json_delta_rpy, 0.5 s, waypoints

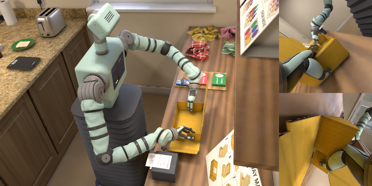R 495 -129 42, 89 4 -45, -4 100 0, 0, tips 13 33 104, 18 43 105, 4 43 104. L 453 97 28, -1 -15 -99, -1 99 -15, 7, tips 14 -32 102, 18 -52 105, 4 -53 104. Base. Camera 590 -1094 1162, -27 72 -64, 96 26 -11

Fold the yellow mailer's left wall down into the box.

{"right": {"position": {"x": 0.1, "y": -0.8, "z": -2.9}, "rotation": {"roll": 0.0, "pitch": -0.5, "yaw": -0.2}, "thumb": {"thumb_x": 2.6, "thumb_y": 26.1, "thumb_z": -13.1}, "index": {"index_x": -2.2, "index_y": -18.6, "index_z": -10.5}, "middle": {"middle_x": 0.1, "middle_y": -6.9, "middle_z": -3.9}}, "left": {"position": {"x": 0.5, "y": 0.1, "z": 0.2}, "rotation": {"roll": 2.6, "pitch": -0.3, "yaw": 0.0}, "grip": 0.00, "thumb": {"thumb_x": 2.5, "thumb_y": -20.7, "thumb_z": -9.6}, "index": {"index_x": -1.5, "index_y": 15.7, "index_z": -6.7}, "middle": {"middle_x": 0.2, "middle_y": 5.9, "middle_z": -2.8}}, "base": {"forward": 0.3, "left": 0.9, "turn_left": 0.0}}
